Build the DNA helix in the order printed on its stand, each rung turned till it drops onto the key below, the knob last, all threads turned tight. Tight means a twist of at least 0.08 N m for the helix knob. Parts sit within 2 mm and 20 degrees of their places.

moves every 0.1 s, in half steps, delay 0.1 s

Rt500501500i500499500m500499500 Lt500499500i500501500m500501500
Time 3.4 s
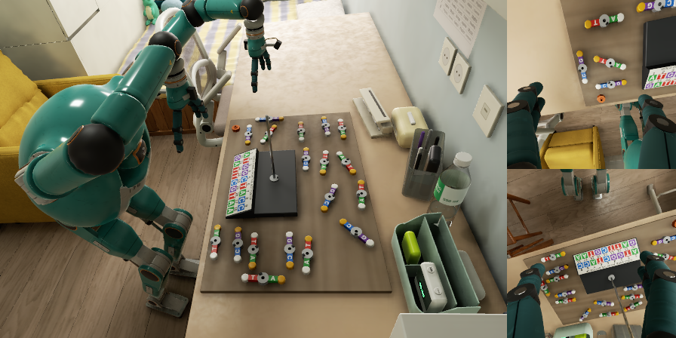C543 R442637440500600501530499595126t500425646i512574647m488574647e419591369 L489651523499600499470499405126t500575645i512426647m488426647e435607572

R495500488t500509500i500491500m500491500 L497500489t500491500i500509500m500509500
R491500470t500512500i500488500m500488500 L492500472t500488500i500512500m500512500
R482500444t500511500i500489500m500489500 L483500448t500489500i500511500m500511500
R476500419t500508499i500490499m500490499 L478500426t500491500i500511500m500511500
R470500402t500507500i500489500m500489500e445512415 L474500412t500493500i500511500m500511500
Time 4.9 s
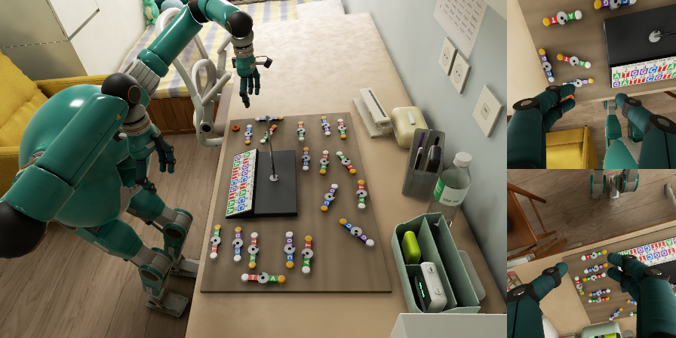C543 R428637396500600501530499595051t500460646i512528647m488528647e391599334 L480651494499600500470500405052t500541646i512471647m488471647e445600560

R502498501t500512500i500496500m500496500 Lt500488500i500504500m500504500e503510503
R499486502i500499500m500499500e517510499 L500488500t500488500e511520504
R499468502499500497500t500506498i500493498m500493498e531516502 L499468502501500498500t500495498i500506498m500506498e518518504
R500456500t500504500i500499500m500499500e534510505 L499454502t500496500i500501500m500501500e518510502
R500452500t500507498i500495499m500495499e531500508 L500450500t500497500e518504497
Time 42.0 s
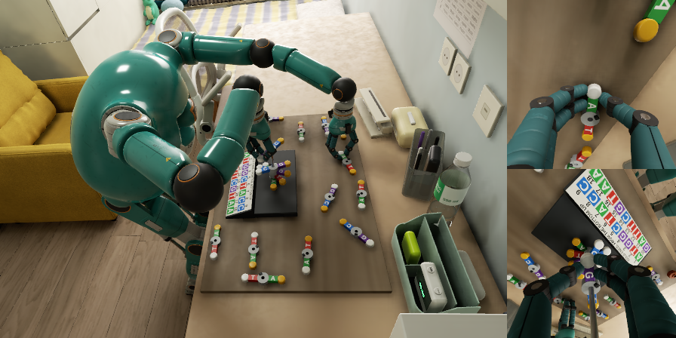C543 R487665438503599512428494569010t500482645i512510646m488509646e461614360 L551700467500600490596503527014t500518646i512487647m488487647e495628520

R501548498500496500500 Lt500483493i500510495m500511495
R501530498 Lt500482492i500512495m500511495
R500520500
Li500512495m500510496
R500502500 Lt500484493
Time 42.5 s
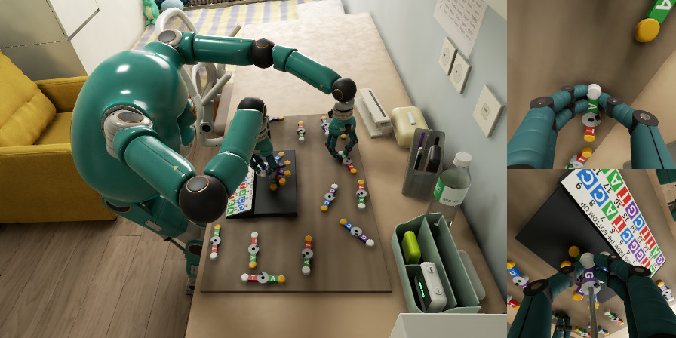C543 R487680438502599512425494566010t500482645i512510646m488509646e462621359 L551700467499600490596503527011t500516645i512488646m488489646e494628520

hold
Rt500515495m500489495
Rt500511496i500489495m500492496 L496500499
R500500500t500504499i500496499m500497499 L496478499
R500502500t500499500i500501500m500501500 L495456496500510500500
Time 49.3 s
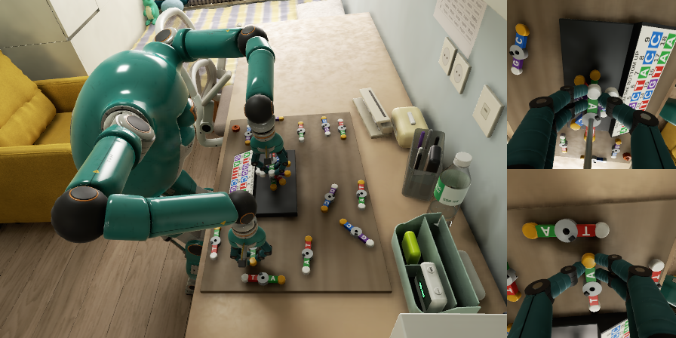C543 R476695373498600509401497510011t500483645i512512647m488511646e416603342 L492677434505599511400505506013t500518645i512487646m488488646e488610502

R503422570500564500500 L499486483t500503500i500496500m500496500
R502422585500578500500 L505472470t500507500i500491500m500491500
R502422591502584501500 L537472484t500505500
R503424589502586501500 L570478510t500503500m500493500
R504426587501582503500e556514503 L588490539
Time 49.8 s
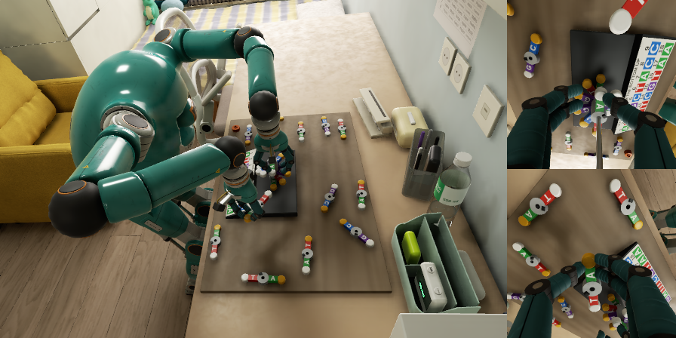C543 R477673394505600509429497570011t500483645i512512647m488511646e416601343 L498672431505599511400505506028t500524646i512479646m488480646e486609498

R504428587502580501500e572512511 L593502557498498499500m500498501
R504428585500580500500e590510520 L584512571
R502428585502580501500 L570518583499498502500
R504426585502582501500 L560522595
R505426588502584501500i500486494 L553526603498498499500
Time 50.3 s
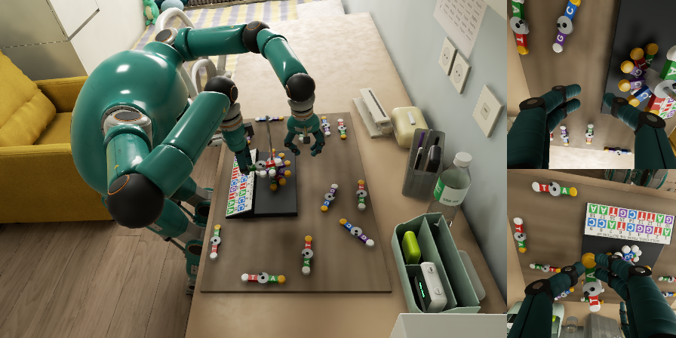C543 R477652418509599504496496600011t500484645i512512647m488511646e438604347 L520674449504599510400504504030t500524646i512477646m488477647e491610511

R504424592500584500500e605462578 L550528606
R504422594500586500500e590442592 L549528608500498500500
R504430587502580501500 L549528608
R502448578502564501500 L551530611499498502500
R501470568500542500500 L551530609e497510575
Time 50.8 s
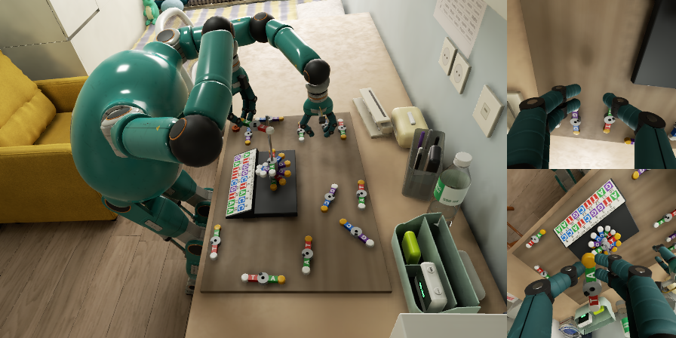C543 R478632443509600497566496575011t500484645i512512647m488511646e464593369 L535682478504600509400503502030t500524646i512477646m488477647e496614536

R503492558500520500500 L549530604500498500500e494508565
R502504540502508501500 L538534584500498500500
R500504519 L523540547
L509538518
R501500498 L501520503
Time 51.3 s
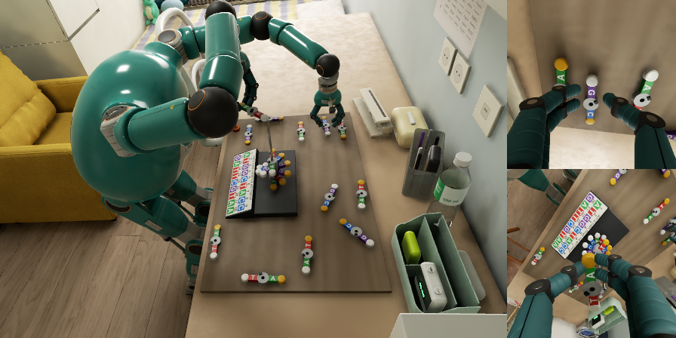C543 R478630454508600496577497564011t500484645i512512647m488511646e472588383 L545692500503600508400503501030t500524646i512477646m488477647e495618551

hold
hold
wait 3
L501500498
Rt500515494i500485493m500490495
hold
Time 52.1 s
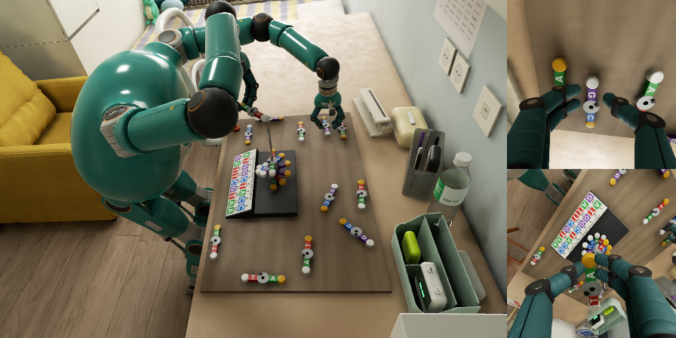C543 R479630454508600496576496564011t500484645i512512647m488511646e472588383 L545693500503600508400503501030t500524646i512477646m488477647e495620551

hold
R511500499 L500514500
R522500497502500501500 L500530500
R531500495504500501500 L500536500
R535498495506500502500 L500530500
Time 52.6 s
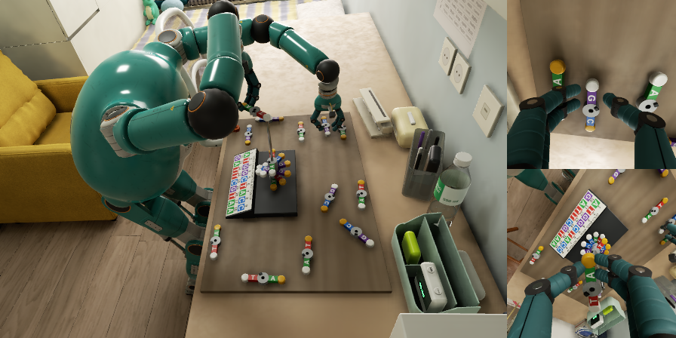C543 R481630454508600497576496564010t500483646i512511646m488511645e472589382 L545696499503600508400503501030t500524646i512477646m488477647e496621550

R531500495 L500518500
R522502497
R511504499
R504504501
R500506500
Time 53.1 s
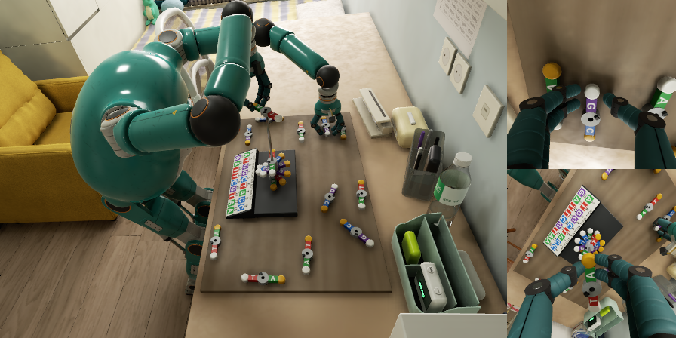C543 R488631452507600499577495564010t500483646i512511646m488511645e472591381 L545700499503600508400503501030t500524645i512477646m488477647e496624550

R500510500
R500510500
R500510500502500501500 Lt500499500
hold
R500502500
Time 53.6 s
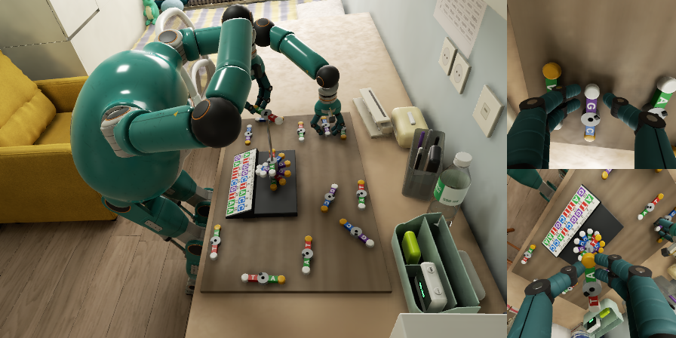C543 R488633453507600500577495564010t500483646i512511646m488511645e472592381 L545700499503600508400503501030t500524645i512477646m488477647e496624550

hold
hold
R501512503499502502500 Lt500495500i500505500m500506500
R501526503499504504500
R501542503497506503500 Lt500495500m500506500
R504558501497506501500 Lt500494500i500505500m500506500
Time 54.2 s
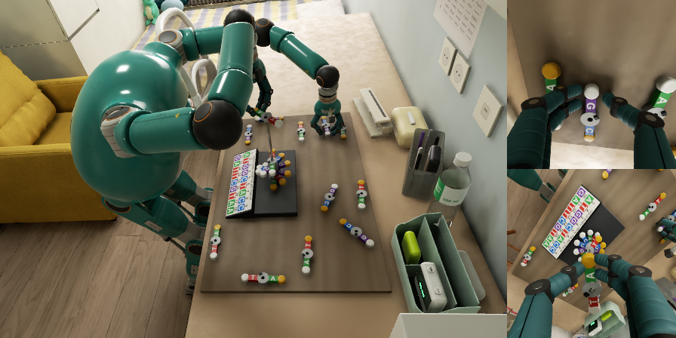C543 R488636453505600500578496563010t500483646i512511646m488511645e473594381 L544700499503600508400503501025t500523646i512480646m488481647e496624550

R503580503496508499500e511528499 L502504501t500494500i500505500m500506500
R503598503497510497500e514538502 Lm500506499
R503604503499512497500e514548502 Lt500493499i500505500m500506499
R503602503501512498500e513550500 Lt500499500i500505500m500503500
R503580503501508498500 Lt500496498i500502499m500503499
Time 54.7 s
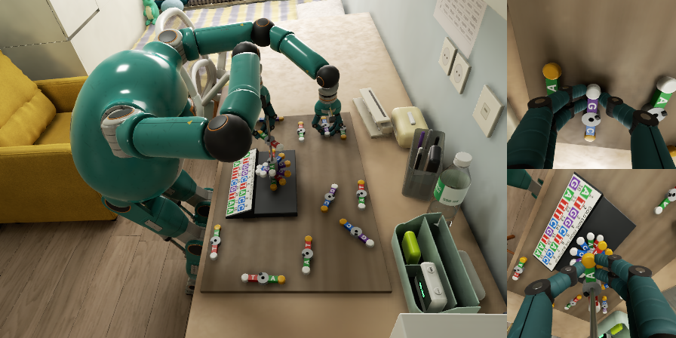C543 R488659453506600496583498556010t500483646i512511646m488511645e477604381 L545700499503600508400503501014t500517646i512486647m488488647e496624550

R502558501500506500500 Lt500490496i500506497m500507497
R502538501500504500500 Lt500483493i500510495m500511495
R502522501 Lt500482492i500511495m500511495
R502508501500502500500 Lt500483493
R500502500
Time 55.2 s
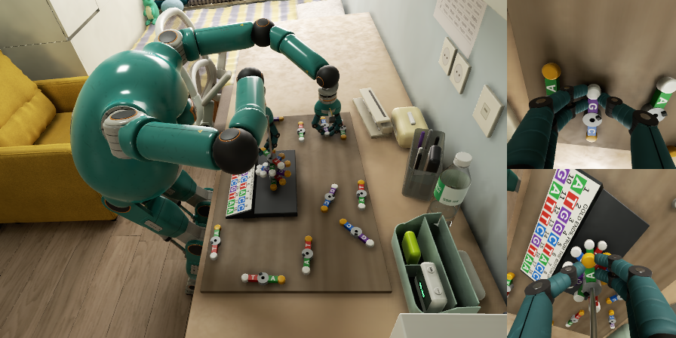C543 R489674454506600496586497551010t500483646i512511646m488511645e478612381 L545700499503600508400503501011t500516645i512487646m488489646e496624550

hold
hold
R500502500t500512496i500489495m500493497
Rt500504499i500496499m500498499
Rt500499500i500501500m500501500
R499498504t500498500i500502500m500502500
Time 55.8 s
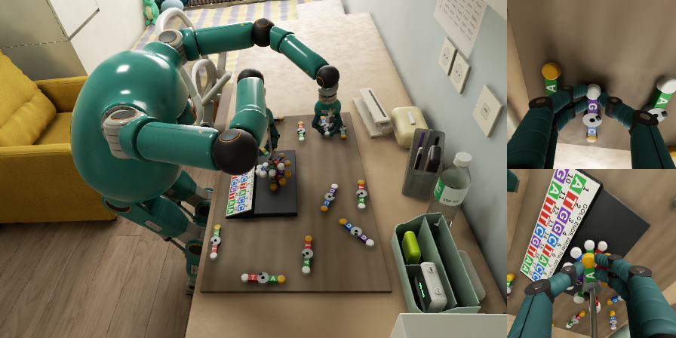C543 R489674454506600496586497551011t500483646i512511646m488511645e478612381 L545700499503600508400503501010t500516645i512487646m488489646e496624550

R493484517t500497500i500503500m500503500
R493470529t500496500i500504500m500504500 L502498501
R532470531500498500500t500494500i500510500m500508501 L500478500498498499500
R578480525t500496500i500508500m500508501 L497454495498496499500
R607492507500498500500i500506500 L488432477500488500500
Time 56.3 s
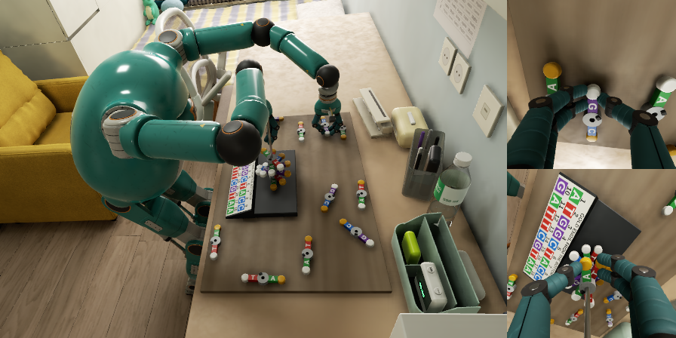C543 R491669459506600496586497551022t500478646i512517647m488516646e481610386 L545698499503600508400503500010t500516645i512487646m488489646e496623550

R619504490499496497500e508504520 L476418457502476501500
R612516458499494497500t500500499m500502500e499508496 L467410439502466501500
R597522428e490516472 L460408428500460500500
R574532402501496498500e479518449 L455410425500458500500
R556534390 L457408423500456500500
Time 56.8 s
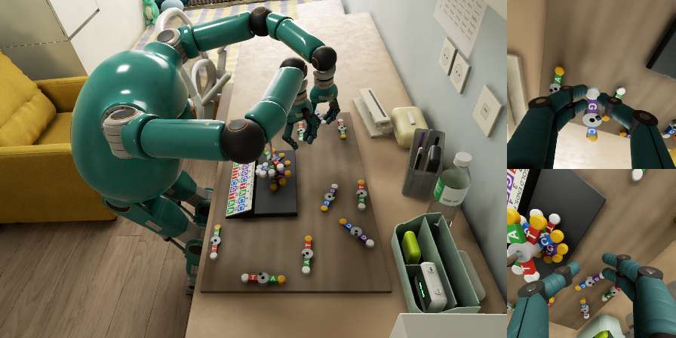C543 R520671452506600495584498554030t500476645i512523647m488522646e482612388 L537676487501600509403503476010t500515645i512487646m488489646e496611544

R545536386501496498500 L459410424499456502500
R543538386499496497500 L457412425499458502500
R544536384499496497500 L457410425500458500500
R543536386 L459410426500458500500
R542536388500496500500e479512472 L457410425500456500500
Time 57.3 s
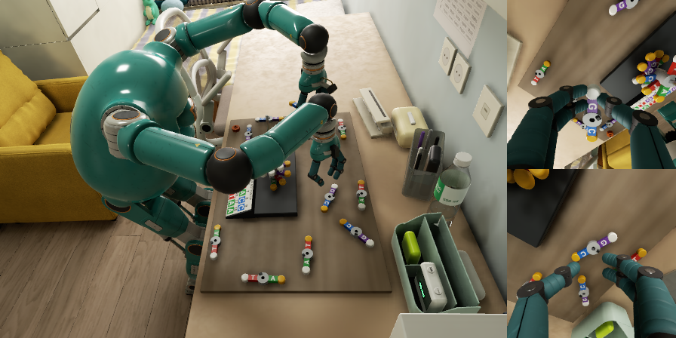C543 R534681420508600495582496557030t500476645i512523647m488523646e474618373 L525651466497600509421503439010t500515645i512487646m488489646e493598528

R539538397498496499500e488512484 L457412425502458501500
R526542433e494518492 L459426430502464501500
R510546470 L464448436500472500500
R502530492 L469476446498484499500
L476498457
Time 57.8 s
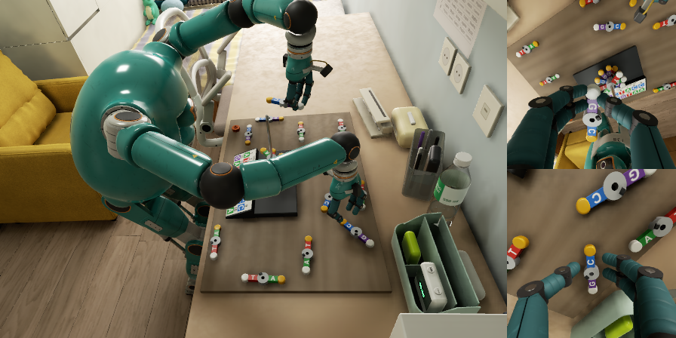C543 R542693398508600495581497559030t500476645i512523647m488523646e471623369 L514630446494600508447504415010t500515645i512487646m488489646e483588507

R501500503 L486504477
L496502492500500500500
hold
hold
hold
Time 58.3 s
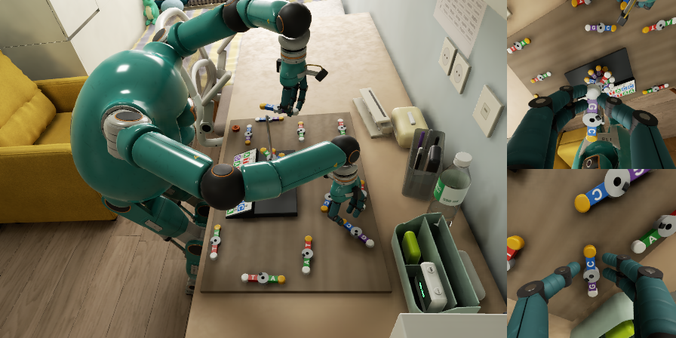C543 R542694398508600495581497559030t500476645i512523647m488523646e471623369 L510630440494600507449503414010t500515645i512487646m488489646e481588501

hold
hold
L499502502
hold
Lt500485494i500512495m500511495
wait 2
R500514500500498500500 L490500499
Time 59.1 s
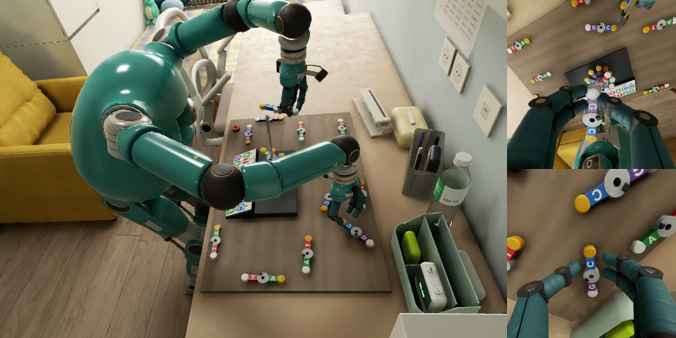C543 R542694398508600495581496559030t500476645i512523647m488523646e471623369 L510630441494600507449503414010t500516645i512487646m488489646e481588502

R500530500 L480500496503500499500
R500536500 L470500495
R500530500 L464500493503500499500
R499518497 L472500495e496486505
R501506498 L480502498
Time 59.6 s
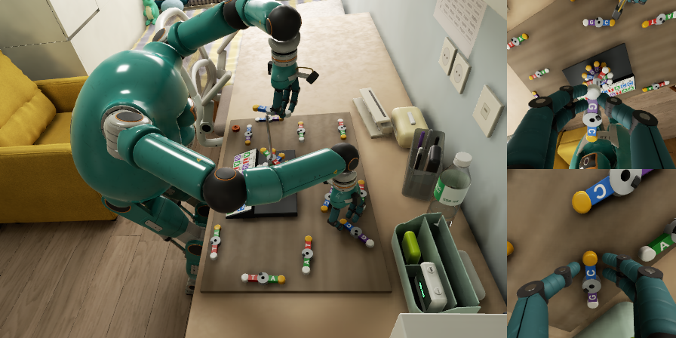C543 R542700398508600495580497560030t500476645i512523647m488523646e471627369 L504630440495599509449505414010t500516645i512487646m488489646e481587503

L490504499
Rt500500501 L498506499
L503506499
Ri500501500 L503508499
L501510498
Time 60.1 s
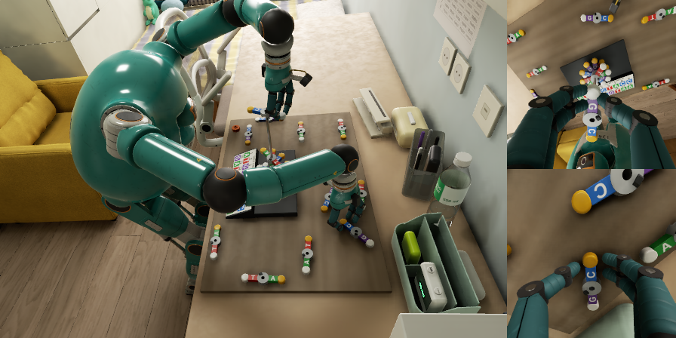C543 R542701398508600495580497560030t500476645i512523647m488523646e471627370 L502631439495599509449506414010t500516645i512487646m488489646e481586504

L502510501
L502508501
hold
hold
hold
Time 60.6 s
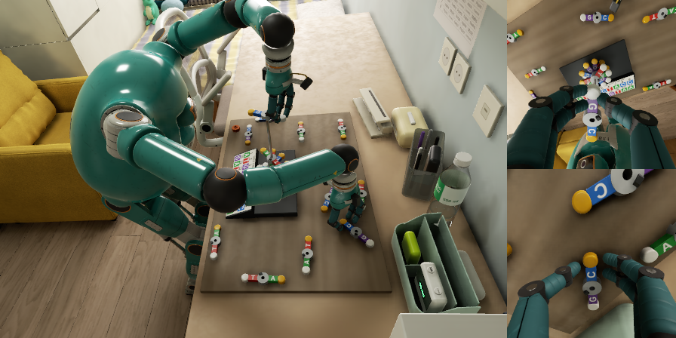C543 R542701398508600495580497560030t500476645i512523647m488523646e471627370 L502633439495599509449506414010t500516645i512487646m488489646e482587505

Rt500505500i500495500m500496500 L503512499
L503524499498498499500
Rt500505500i500495500m500496500 L502540501499496502500
Rt500506500i500495500m500496500 L501554503501496503500
Ri500495500m500496500 L502576501501496503500
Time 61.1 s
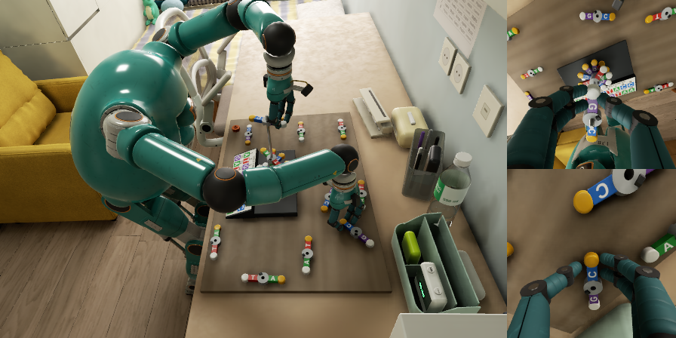C543 R542701398508600495580497560024t500478646i512519647m488519646e471627370 L502640440494599509451505413010t500516645i512487646m488489646e483589506

Rt500506499i500495500m500496500 L502590501501494503500
Rt500507499i500495500m500496500 L501596503501492503500
Rt500507499i500495500m500496500 L501592503499494502500
Rt500507499i500495500m500496500 L502574501499496502500
Rt500507499i500494500m500496500 L502552501500496500500
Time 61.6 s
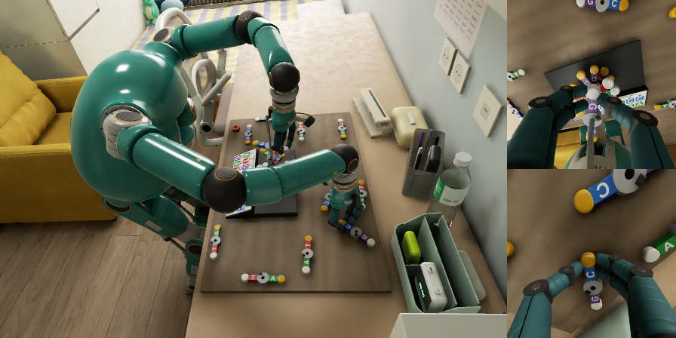C543 R542700397507600494580497560016t500480646i512513647m488514646e471626370 L502662440492599509455505411010t500516645i512487646m488489646e488601507

Rt500502499i500500499m500495500 L502532501
Rm500495500 L502520501
Rt500509497i500494498m500497499 L502510501
Rt500516494i500489496m500494496
Rt500521492i500486495m500491495
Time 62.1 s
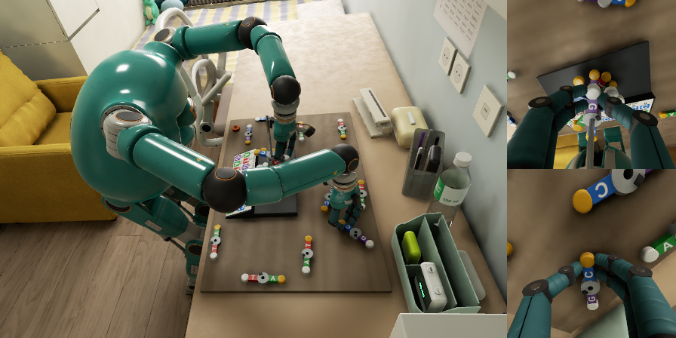C543 R542700398508600495580497560014t500480646i512511646m488510647e471627370 L502671440492599509457505410010t500516645i512487646m488489646e489606508

Rm500491495
Rt500518493
hold
Lt500489496i500509497m500509497
L500502500t500496499i500503499m500503499
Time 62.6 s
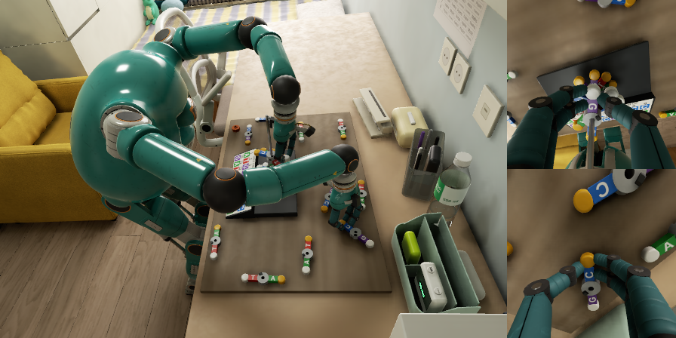C543 R542701398508600495580497560011t500482646i512510646m488509646e471627370 L502671440492599509457505410010t500516645i512487646m488489646e489605508

R501500503 Lt500501500i500499500m500499500
R501480503 Lt500502500i500498500m500498500
R496454505503498499500 L504498499t500503500i500497500m500497500
R474428515501486498500i500485494m500490496 L517484493t500504500i500496500m500496500
R450418530500474500500 L529472495t500507500i500493500m500491500
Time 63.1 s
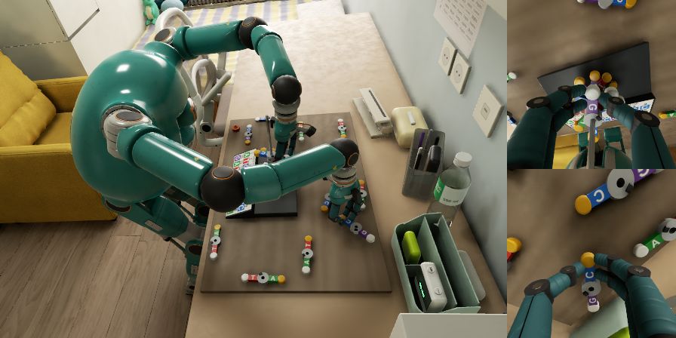C543 R541694399508600496579496561010t500483646i512511647m488510646e470624368 L503670440492599509457505410016t500519646i512484646m488486646e489606508

R435412540500466500500e468448469 L530472531t500505500
R425412545499460502500e467446473 L522480574m500493500e521476572
R419410550499458502500 L502496604500510500500e525476605
R418408552499458502500 L480512615500526500500i500499500e522488621
R417412549501458503500 L451532608500546500500i500499500e515500618
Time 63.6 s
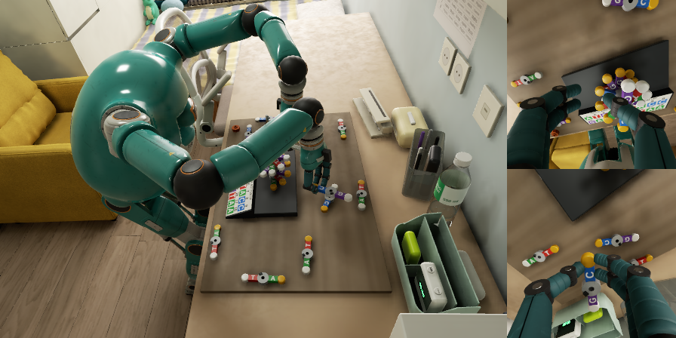C543 R522669411510599498553496585010t500483646i512511647m488510646e462611360 L507666457493599510452505413029t500524646i512478646m488477646e492601520

R420410548501458503500 L428540593498562499500e506504601
R420410548499458502500 L416548584499570502500e500508584
R419408550499458502500 L417548583499574502500
R419410550501458503500 L416550584499574502500
R421412550501458503500 L416548584499572502500
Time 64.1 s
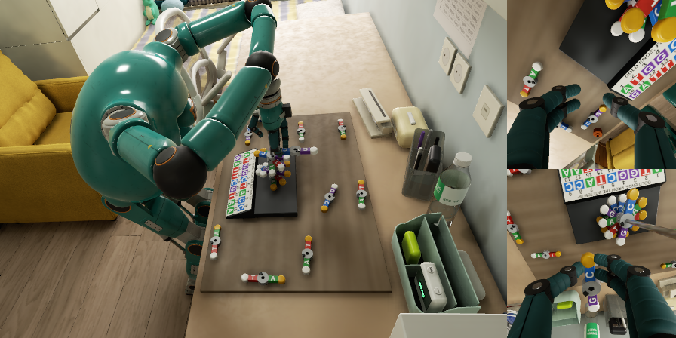C543 R499644424510599502515496599010t500483646i512511647m488510646e456600359 L488678482500599510410504457030t500524646i512477646m488477646e494602547

R424426547499464502500i500484492 L420548579499568502500
R430444543499472502500e503464518 L429546570499560502500
R442472536501482503500 L454548544502540501500
R455496530 L479546519502518501500
R474506515 L492530504
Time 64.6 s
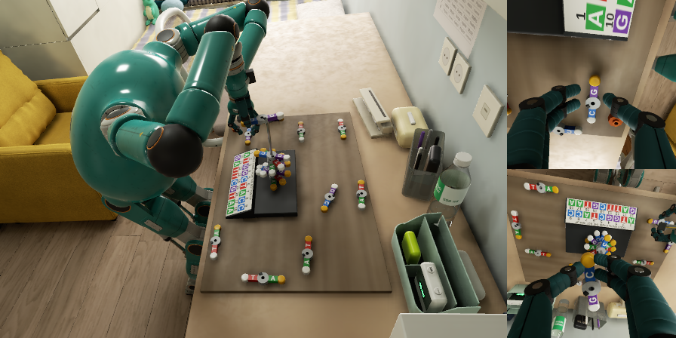C543 R480630436509600505489496599010t500483646i512510646m488510646e456591362 L471691500504600509400503507030t500524646i512477646m488477646e492609562

R492502506
L500500500500500500500
hold
R502500501 L500502500
R508500509 L502516501
R515500518501500503500 L502530501e504514495
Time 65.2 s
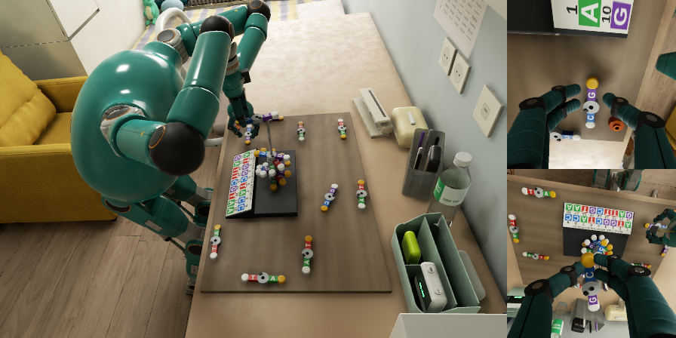C543 R478630437508600505489496599010t500483646i512510646m488510646e457591363 L470693500504600509400503508030t500524646i512477646m488477646e492612562

R523498526 L500534500500498500500
R524498529501500503500 L500530500
R519500525501500503500 L500518500
R513502517
R508504509502500501500
